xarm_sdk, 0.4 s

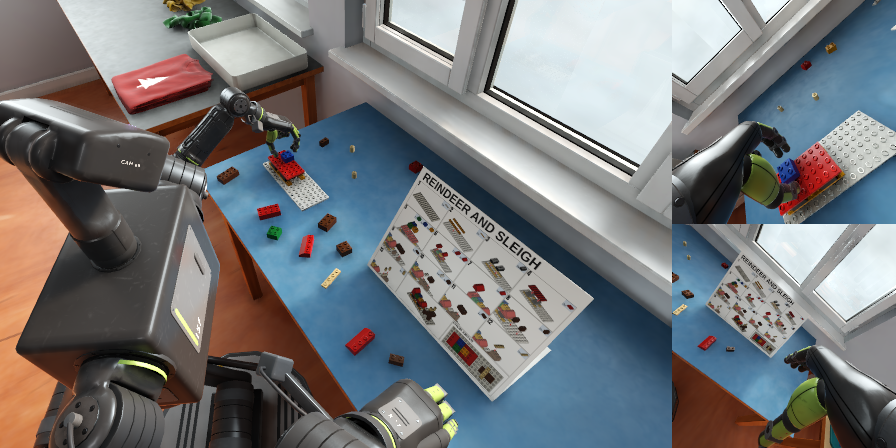R 380 -243 337, 0 0 -100, 83 56 0, 96, tips 15 -12 123, 21 106 124, 4 106 125, -13 107 122, -28 104 102. L 217 622 94, 3 -1 -100, -91 -40 -3, 43, tips 15 -18 124, 24 -76 125, 6 -76 125, -10 -41 64, -21 -40 58. Base. Camera 316 -372 875, 3 66 -75, 100 -8 -2
right.set_servo_cartesian([379.9, -243.5, 337.2, -179.9, 0.2, 124.3])
right.set_gripper_position(850)
right.move_thumb(15.0, -12.0, 123.1)
right.move_index(21.1, 105.7, 124.2)
right.move_middle(4.0, 106.3, 125.3)
right.move_ring(-12.5, 106.7, 121.6)
right.move_little(-28.1, 104.4, 102.2)
left.set_servo_cartesian([216.5, 622.3, 93.6, -178.4, -1.2, -66.3])
left.set_gripper_position(381)
left.move_thumb(14.7, -17.8, 124.4)
left.move_index(23.7, -76.1, 125.2)
left.move_middle(6.5, -75.6, 125.4)
left.move_ring(-9.9, -40.9, 64.3)
left.move_little(-21.4, -39.7, 58.4)
base.move(0.0, 0.0, 0.0)

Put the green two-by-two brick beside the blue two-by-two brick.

right.set_servo_cartesian([379.9, -243.3, 337.2, -179.9, 0.2, 124.3])
left.set_servo_cartesian([211.3, 587.6, 94.1, -178.8, -0.9, -83.2])
left.set_gripper_position(394)
left.move_thumb(14.8, -16.9, 124.4)
left.move_index(23.6, -76.6, 125.2)
left.move_middle(6.4, -76.1, 125.4)
left.move_ring(-9.9, -39.9, 65.8)
left.move_little(-21.5, -39.2, 59.3)
base.move(-0.1, 0.2, 0.0)
